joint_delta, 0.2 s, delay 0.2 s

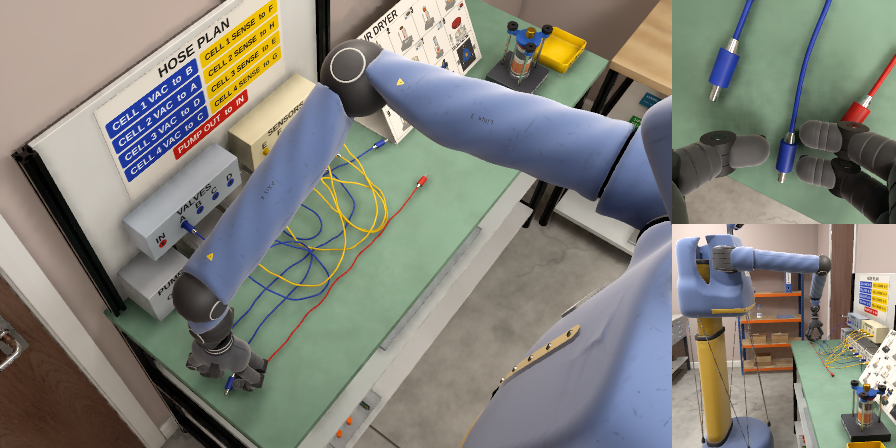R joints 88 -9 -120 87 -60 -1 -27, 614 257 14, 0 0 -100, -83 -56 0, 21, tips 0 -23 159, 15 21 160, -15 21 160. Torso joints 884. Base. Camera 115 464 1319, 39 -40 -83, -72 -70 0

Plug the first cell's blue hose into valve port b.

R488494506463493501533501t500500500i500500500m500500500 B500500500
